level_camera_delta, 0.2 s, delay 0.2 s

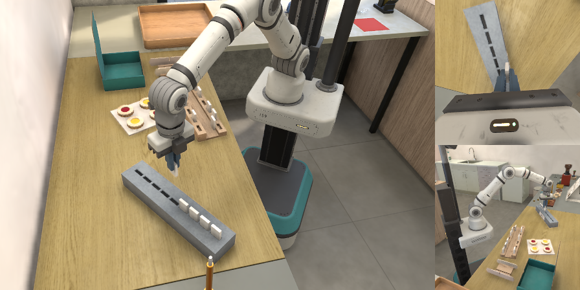R -91 667 639, 0 100 1, 76 -1 65, 7. Base. Camera 1612, 3 68 73, 100 -4 0

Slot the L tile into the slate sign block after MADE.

R504511448499485500493 B500500500
